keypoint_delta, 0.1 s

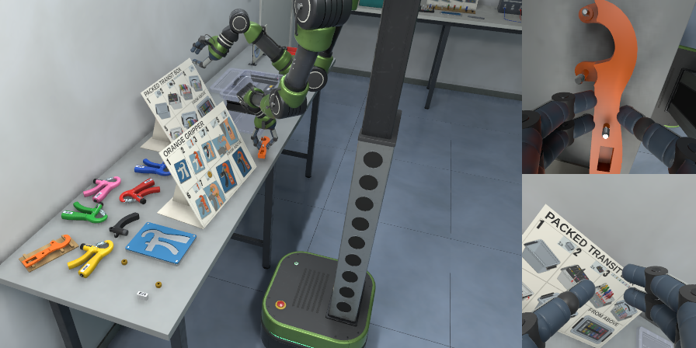R -233 624 1682, -76 45 47, 0 -72 69, 24, tips 0 -21 146, 12 20 147, -12 20 147. L 39 990 1635, -1 100 1, 98 1 -19, 17, tips 0 15 145, 12 -18 146, -12 -18 146. Base. Camera 1035, 1 57 82, 100 -3 0

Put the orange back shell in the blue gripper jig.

R500500499500503498500496504t500500500i500500500m500500500 L501459451478500507507499497t500486494i500512496m500513495 B500500500
